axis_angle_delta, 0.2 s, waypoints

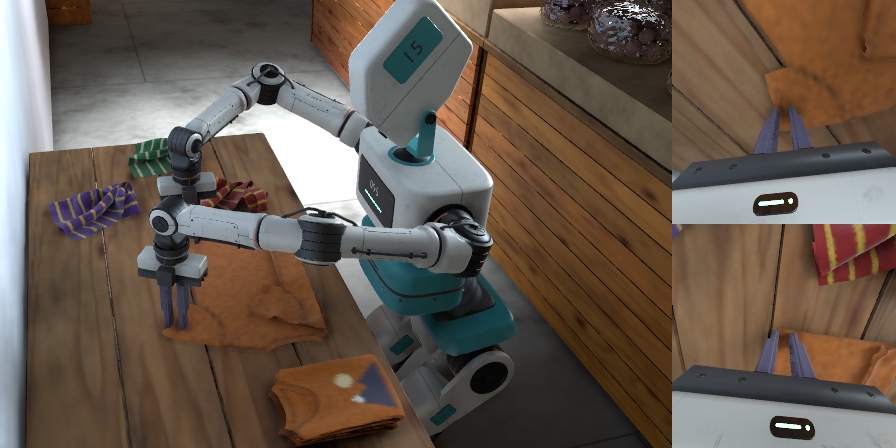R 516 -239 814, 0 0 -100, -100 0 0, 20. L 594 66 815, 1 0 -100, -86 50 -1, 19. Base. Camera 729 1347 1864, -29 -79 -53, -95 31 6

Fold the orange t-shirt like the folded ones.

right position: -0.2 0.0 -0.4; rotation: 0.93 -0.35 -0.06 0.1; gripper: 1.8
left position: -0.1 0.1 -0.4; rotation: 0.43 0.90 0.04 0.2; gripper: 1.6
base: 0.0 0.0 0.0
